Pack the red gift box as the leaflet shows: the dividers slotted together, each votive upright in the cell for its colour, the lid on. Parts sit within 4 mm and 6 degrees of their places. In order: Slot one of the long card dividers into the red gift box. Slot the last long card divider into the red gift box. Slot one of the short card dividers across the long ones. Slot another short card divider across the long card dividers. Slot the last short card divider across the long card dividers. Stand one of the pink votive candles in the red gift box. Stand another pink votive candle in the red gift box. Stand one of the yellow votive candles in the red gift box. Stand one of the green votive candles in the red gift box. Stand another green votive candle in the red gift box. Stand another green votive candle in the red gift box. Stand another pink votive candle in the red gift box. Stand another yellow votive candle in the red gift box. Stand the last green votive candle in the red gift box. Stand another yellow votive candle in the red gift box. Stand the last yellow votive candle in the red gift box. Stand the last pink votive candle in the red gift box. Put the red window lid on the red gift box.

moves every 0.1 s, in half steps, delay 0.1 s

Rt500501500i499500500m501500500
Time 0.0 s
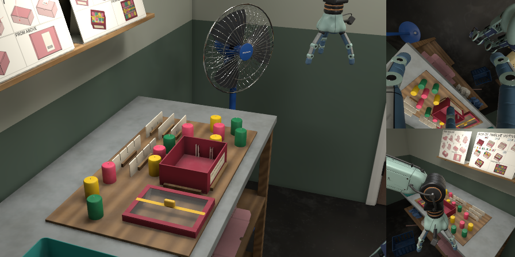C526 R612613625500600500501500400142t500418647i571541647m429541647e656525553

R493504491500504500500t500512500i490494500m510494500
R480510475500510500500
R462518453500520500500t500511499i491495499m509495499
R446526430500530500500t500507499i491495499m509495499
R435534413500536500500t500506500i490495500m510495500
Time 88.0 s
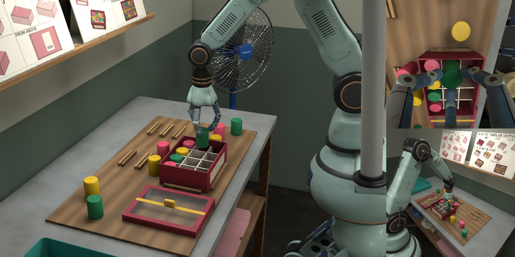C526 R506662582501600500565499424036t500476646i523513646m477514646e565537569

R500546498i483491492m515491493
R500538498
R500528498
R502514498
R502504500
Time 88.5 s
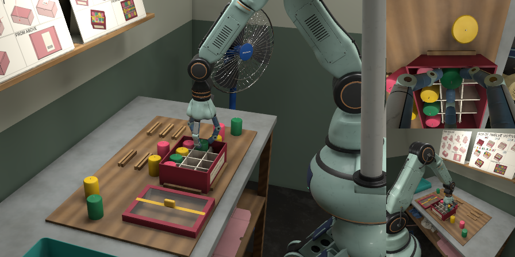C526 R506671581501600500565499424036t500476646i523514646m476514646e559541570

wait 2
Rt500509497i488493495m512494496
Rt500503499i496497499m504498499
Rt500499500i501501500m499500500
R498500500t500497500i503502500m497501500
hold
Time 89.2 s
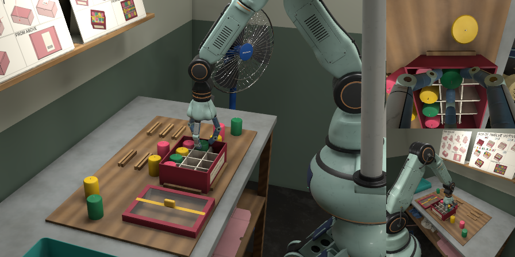C526 R506671581501600500565500424038t500475647i524514647m475514646e559541570

R500500500
R500496500m501500500
R502478502t500499500
R507462509500502500500t500498500
R525464538500510500500t500497500
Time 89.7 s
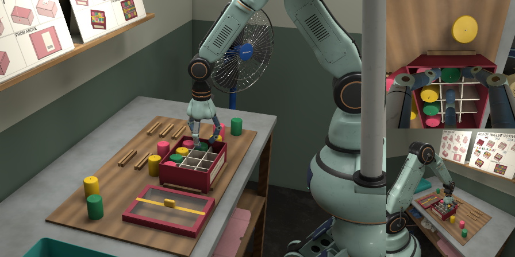C526 R506668581500600500565500424043t500472646i526516646m474515646e562538570

R544478571500518500500m499500500
R553490588500522500500
R558496594500524500500
R560500596500522500500
R560500596502522500500
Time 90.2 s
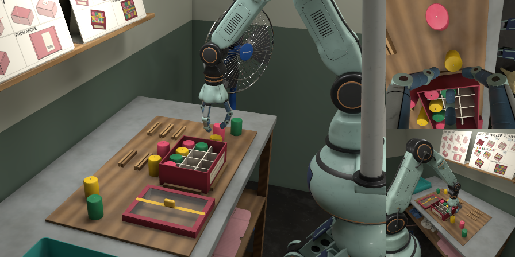C526 R519664602500600499550500413045t500470646i526516646m474515646e570535577

R558500596502522500500
R558502594502522498500
R555508588502522498500
R548514578502520500500
R537516561502512500500
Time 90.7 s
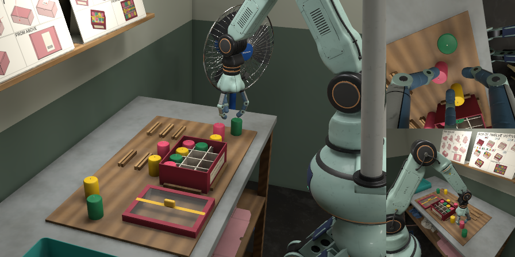C526 R534665627500600499531500405045t500470646i526516646m473515646e574537588

R525514542502506500500
R514510521
hold
hold
hold
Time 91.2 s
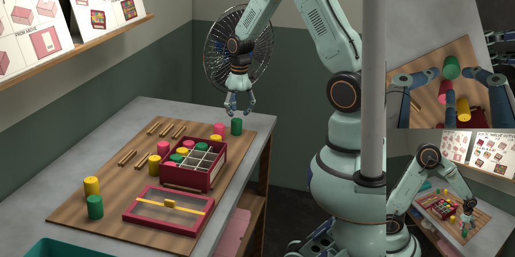C526 R539668635499600500527500404045t500470646i526516646m473515646e575538591

R500514500500502500500t500495500i504502500m496503500
R500530500
R500536500t500496500
R500532498
R500520498
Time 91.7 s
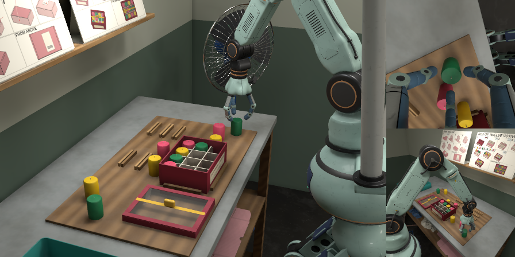C526 R539674635500600500526500404054t500465646i530518646m470517646e572541595

hold
hold
Rt500505500i496497500m504498500
hold
hold
Rt500505500i496498500m504498500
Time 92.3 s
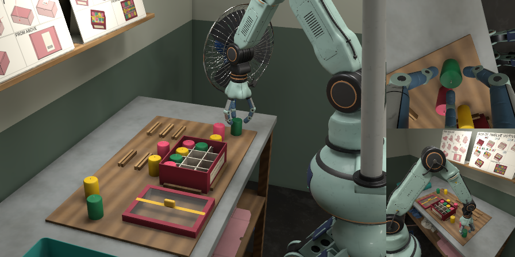C526 R539675635500600500526500404048t500468646i528516646m472516646e571542595

Rt500505500i496498500m504498500
Ri496498500
Rt500505500i496498500m504498500
Rt500502499i497498499m502498499
Rt500507497i491495496m508495496
Rt500511495i485491493m514491493
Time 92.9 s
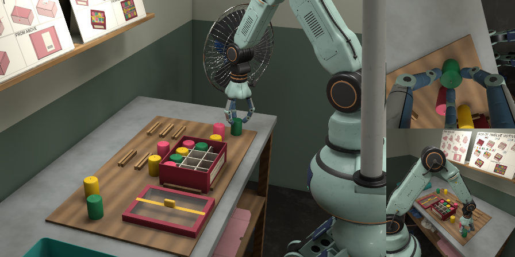C526 R539675635499600500526500404039t500474647i524514647m476514647e571542595

R500496500i486492494m514492495
R500478500t500508497i489494496m510494496
R498456498i490494496
R493432489m511494496
R486418475500498498500t500509497i489493496
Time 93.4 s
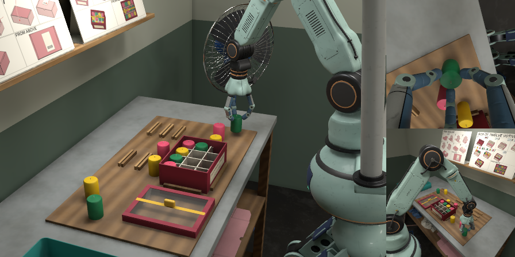C526 R539669634499600500526501404037t500474646i523513646m476513646e575537590

R474426452t500510496i487492494m513493494
R461444433t500512496i485491494m515492494
R451468416498498500500t500512495i485491493m516491493
R447486408
R444498406498498500500
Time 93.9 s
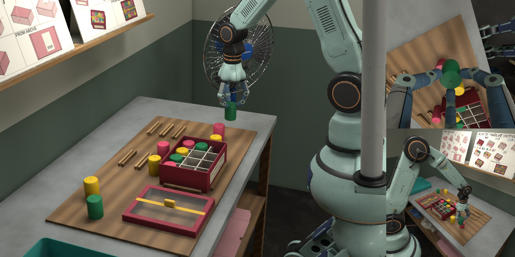C526 R529653617500600501528500404036t500475646i523513646m477514646e579531577

R446500406
R446500404498498500500
R444500404
R444502406500498500500
R447502408
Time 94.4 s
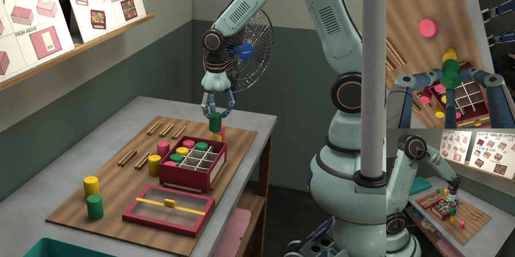C526 R515653591500600501529500404036t500475646i523513646m477514646e574531569

R451504416498498502500
R456504425
R465504441
R475504458
R486504477
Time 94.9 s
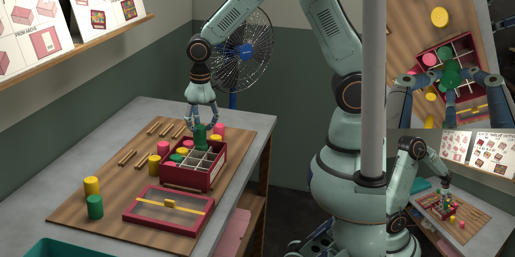C526 R503654571500600501530501405036t500475646i523513646m477514646e568534564

hold
R500500500
hold
R500502500
R502514500
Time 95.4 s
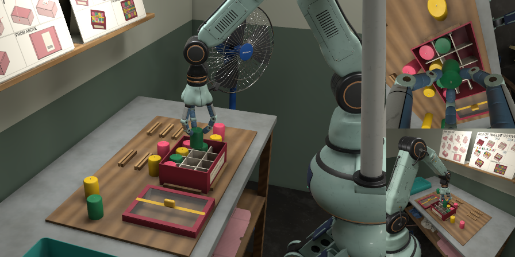C526 R502654569500600500530500405036t500475646i523513646m477514646e568534564

R504530500
R502544500
R500552500
R500554500
R500552500
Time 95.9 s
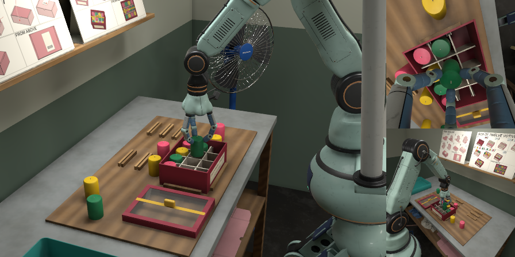C526 R502665569500600500530500405036t500475646i523513646m477514646e561539565

R500544500
R500532500
R502516500
R502504500
R500500500
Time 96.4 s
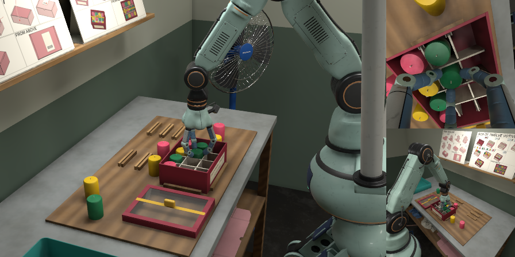C526 R503674569500600500530500405036t500475646i523513646m477514646e556542565

hold
Rt500509497i488493495m512494496
Rt500503499i496498499m504498499
Rt500499500i501501500m499500500
Rt500497500i502501500m498501500
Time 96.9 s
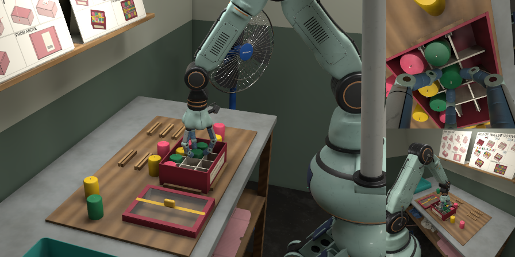C526 R502674569500600500530500405038t500474646i524514646m476514646e556542565

R500500500
hold
R500498500
R500484500i501500500
R498466502500502500500t500499500
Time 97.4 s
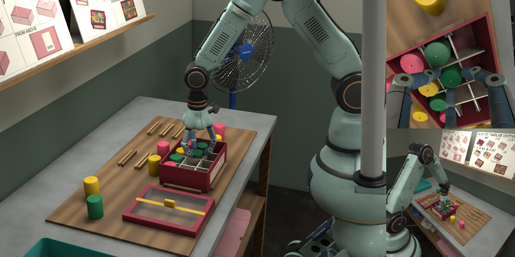C526 R502673569500600500530500405042t500472646i525514646m475515646e556542565

R489458507500516500500t500498500i501501500
R475460514500534500500m499500500
R462472521500544500500
R454488526500546498500
R450498528500548498500
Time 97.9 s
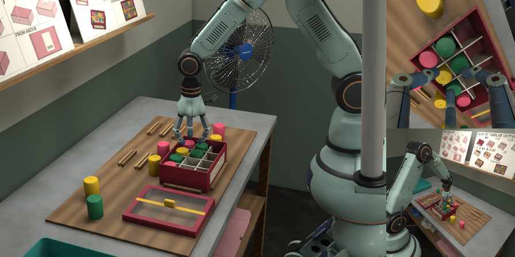C526 R495664574500600500501500400044t500470646i526515646m474515646e558541566

R450502528500548500500
R450502528502548502500
R452506528502548500500
R450510528500548500500
R452512526500546502500
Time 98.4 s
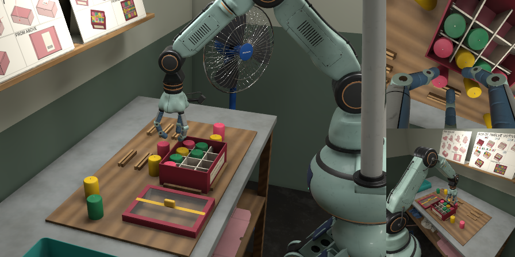C526 R481665581501600500457500410044t500470646i526515646m474515646e549549570

R460512521500536502500
R469512516500524500500
R483508511500512500500
hold
hold
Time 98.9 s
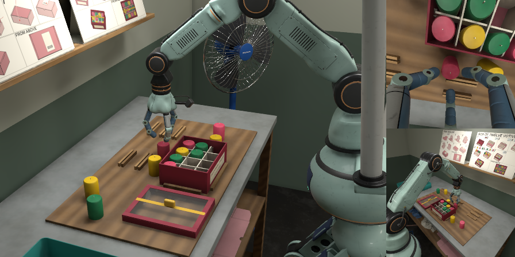C526 R475667585500600500439500420044t500470646i526515646m474515646e545555572

hold
R500516500t500495500i504502500m496503500
R500530502
R500536502
R500530500i502501500
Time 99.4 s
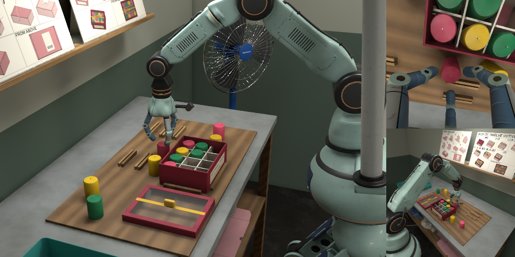C526 R475672585500600500440500420052t500466646i529517646m471517646e543556572

R500518500
hold
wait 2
Rt500504500i496498500m504498500
hold
Ri496498500m504498500
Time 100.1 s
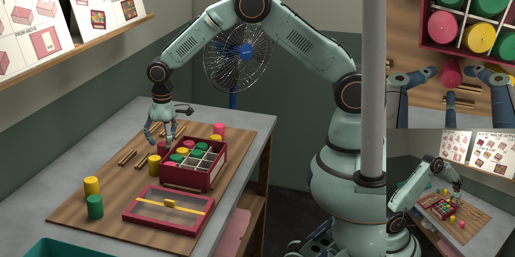C526 R475675585500600500440500420053t500465646i530517646m470518646e542558572

Rt500504500i496498500m504498500
Rt500504500i496498500m503498500
Ri496497500m503498500
Rt500504500i496497500m503497500
Rt500504500i501500500m499500500
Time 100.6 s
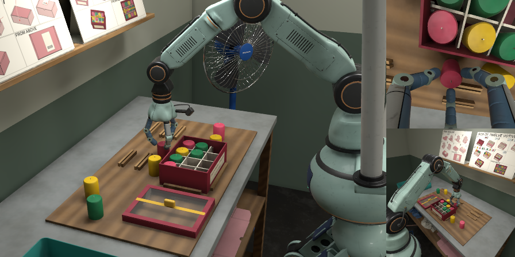C526 R475675585500600500440500420040t500472646i524514647m475514646e542558572

Rt500499500i499500500m501500500
Rt500503498i492496497m507496497
Rt500508497i485492494m514492495
Rt500513495i482490492m517490492
R500492500i484491493
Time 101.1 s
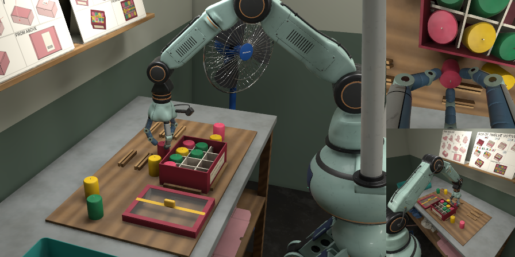C526 R475675585500600500440500420037t500474646i522513646m476513646e542558572

R500474500m516492493
R500452500
R502430498
R509420489500512500500
R518420477500530500500
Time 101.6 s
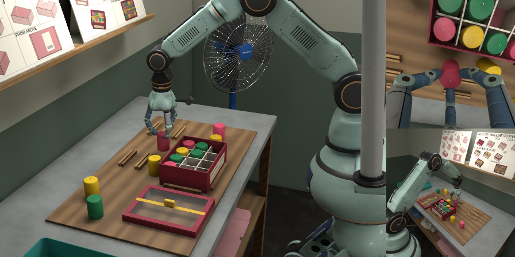C526 R475661584500600500437500422036t500474646i522513646m477513646e548551571

R531434461500542500500
R546458446500548500500
R555480435500548498500
R559496431500548498500
R555506435500546500500
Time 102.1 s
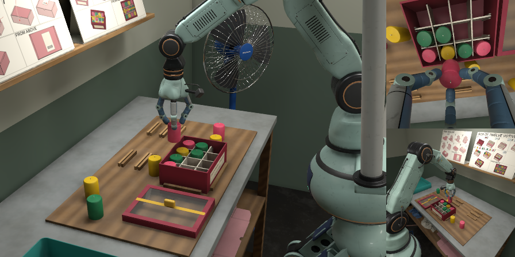C526 R486651572500600500413500452036t500474646i522513646m477513646e558541565

R551512440500544500500
R544512448500536498500
R531512461498522498500
R518510478498512500500
R507504491
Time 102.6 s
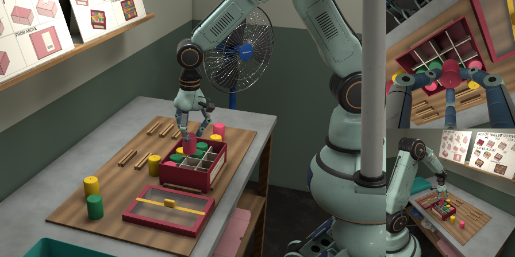C526 R498654558499600500402499482036t500474646i522513646m477513646e565535560

R502500498
hold
hold
R502516500
R504532498
R502544498
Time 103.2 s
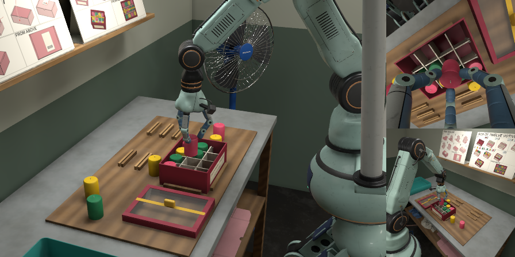C526 R499657557500600500402500482036t500474646i522513646m477513646e563536560

R500550498
R500554500
R502554500
R502546500
R500534500
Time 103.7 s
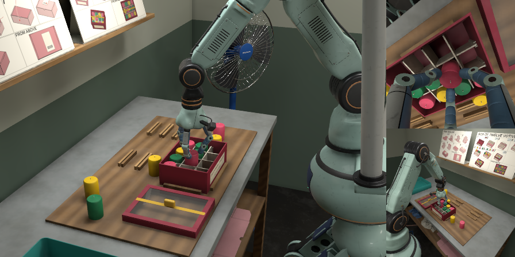C526 R499671557500600500402500482036t500474646i522513646m477513646e555542560

R500516500
R500504500
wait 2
Rt500506498i492496497m508495497
Rt500499500i499500500m501500500
R500500500t500498500i502501500m498501500
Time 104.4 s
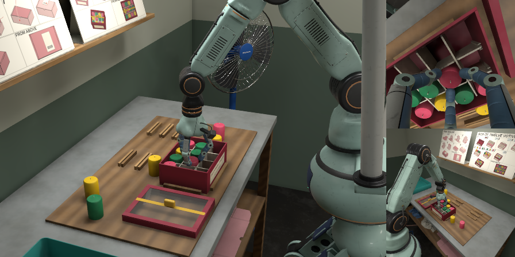C526 R499674557500600500402499482039t500472646i524513647m475514646e554543560

Rt500498500
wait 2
R500490500
R500474500
R486462503500492500500i501501500
R460454505500480500500t500499500i502501500m500501500
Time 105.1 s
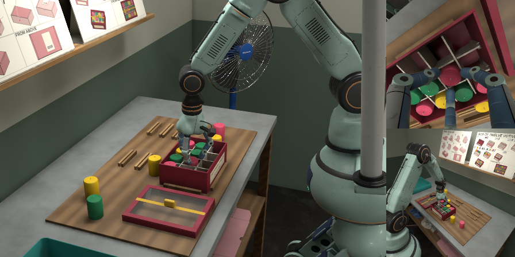C526 R498670557499600500402499481041t500471646i524514646m475514646e556542560

R435464509500470498500m499501500
R417486511500464498500i501501500
R413504511500462500500
R417512511500464500500t500499500
R432516507500472500500
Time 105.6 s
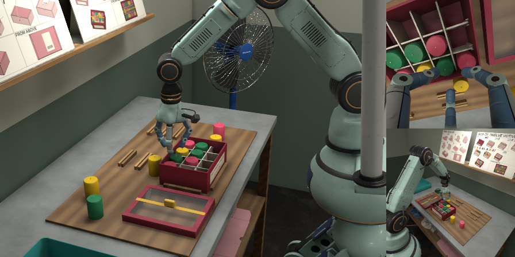C526 R479665560500600500412500453044t500471646i526515646m474515646e547551560

R450516506500482502500
R470510504500490502500
R488504501
hold
hold
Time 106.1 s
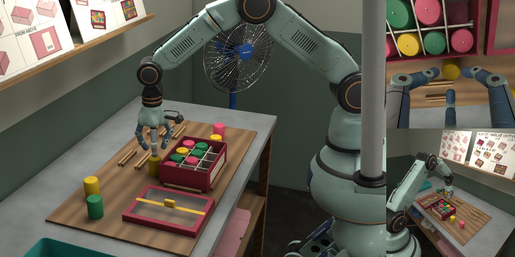C526 R470668561501600500418500442044t500470646i526515646m474515646e542556561

hold
R500516502t500495500i504502500m496502500
R500530502
R500534502i504502500
R500530502
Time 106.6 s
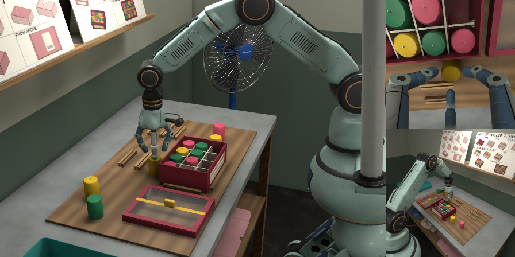C526 R470672561500600500418500442052t500466646i529517646m471517646e540559561

R500518500
hold
hold
hold
Rt500504500i496498500m504498500
hold
